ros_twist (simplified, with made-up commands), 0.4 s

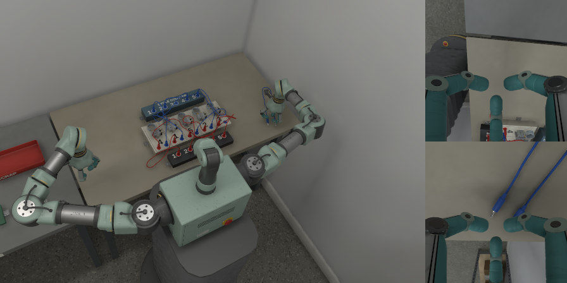R 378 -631 51, 0 0 -100, -47 -88 0, 24, tips 0 -20 133, 17 10 133, -17 10 132. L 392 328 187, 0 1 -100, 81 58 0, 24, tips 0 20 133, 17 -10 132, -17 -10 133. Base. Camera -447 385 1540, 45 -36 -81, -49 -86 11

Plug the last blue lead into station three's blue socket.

right_twist: {linear: {x: 0.040, y: -0.018, z: -0.097}, angular: {x: 0.01, y: -0.01, z: 0.00}}
right_gripper: {position: 0.024}
right_thumb: {thumb_x: 0.000, thumb_y: 0.000, thumb_z: 0.000}
right_index: {index_x: 0.000, index_y: 0.000, index_z: 0.000}
right_middle: {middle_x: 0.000, middle_y: 0.000, middle_z: 0.000}
left_twist: {linear: {x: 0.001, y: 0.000, z: 0.000}, angular: {x: 0.00, y: 0.00, z: 0.00}}
left_gripper: {position: 0.024}
left_thumb: {thumb_x: 0.000, thumb_y: 0.000, thumb_z: 0.000}
left_index: {index_x: 0.000, index_y: 0.000, index_z: 0.000}
left_middle: {middle_x: 0.000, middle_y: 0.000, middle_z: 0.000}
cmd_vel: {linear: {x: 0.000, y: 0.000}, angular: {z: 0.000}}
